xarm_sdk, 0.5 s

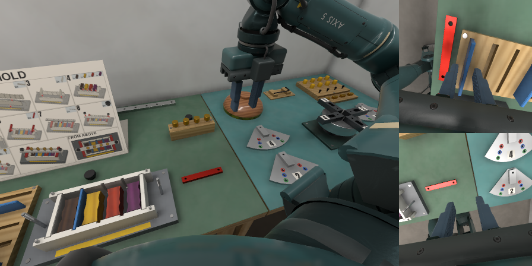R 328 -309 238, 0 -1 -100, -27 -96 1, 36. L 392 316 54, 0 -1 -100, 97 -26 0, 26. Base. Camera 99 -44 466, 61 -39 -69, -53 -85 0
right.set_servo_cartesian([327.5, -309.4, 238.3, 179.4, 0.0, -15.4])
right.set_gripper_position(277)
left.set_servo_cartesian([391.9, 315.6, 53.7, -179.9, 0.5, 75.0])
left.set_gripper_position(199)
base.move(0.0, 0.0, 0.0)

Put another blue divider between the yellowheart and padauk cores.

right.set_servo_cartesian([327.6, -309.4, 238.3, 179.4, 0.0, -15.4])
left.set_servo_cartesian([392.0, 315.7, 53.9, -180.0, 0.1, 75.0])
left.set_gripper_position(0)
base.move(-0.1, 0.2, 0.0)
